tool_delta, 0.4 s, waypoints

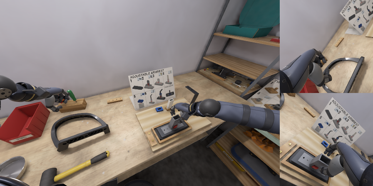R 225 488 331, -1 100 -1, -40 1 92, 46, tips 15 16 124, 24 76 125, 6 77 125, -10 41 61, -22 40 55. L -375 351 304, -1 100 0, -7 0 -100, 11, tips 17 -29 106, 18 -65 108, 6 -43 74, -10 -40 66, -22 -39 60. Base. Head 7 41. Camera 647, 0 66 75, 100 0 0

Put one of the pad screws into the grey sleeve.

R488510458500500490501t500500500i500500500m500500500r500500505l501498502 L536493543500501496500t501500500i500500500m500499500r499500500l500499499 B500500500
